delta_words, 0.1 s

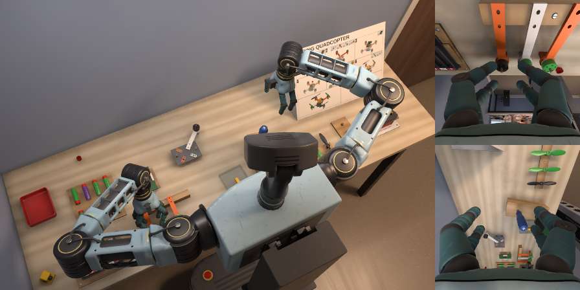R 249 1207 848, 0 100 0, 44 0 -90, 85, tips 19 -51 131, 19 50 131, -19 51 131, -19 -50 131. L -177 1393 461, 17 92 -35, 90 0 43, 32, tips 19 24 131, 19 -24 131, -19 -24 131, -19 24 131. Base. Camera 1477, 3 88 48, 100 -3 0

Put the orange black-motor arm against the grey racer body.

R right 0 close 1t500500500i500501500m500500500r500500500 L left 4 down 3 open 1i500500500m500500500r500500500 B500500500
